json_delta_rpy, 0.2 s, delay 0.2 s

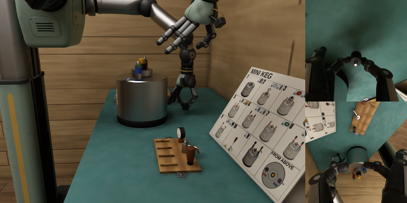R 526 -289 341, -17 38 -91, -92 -40 0, 33, tips 0 -26 129, 23 99 133, 0 24 130, -23 103 129. L 596 78 57, 0 0 -100, 79 -62 0, 21, tips 0 20 144, 23 -79 145, 0 -19 146, -23 -80 145. Base. Camera 355 -1030 388, 7 96 -28, 100 -7 0

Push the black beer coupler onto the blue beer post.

{"left": {"position": {"x": -0.6, "y": 0.0, "z": 16.1}, "grip": 0.05}}
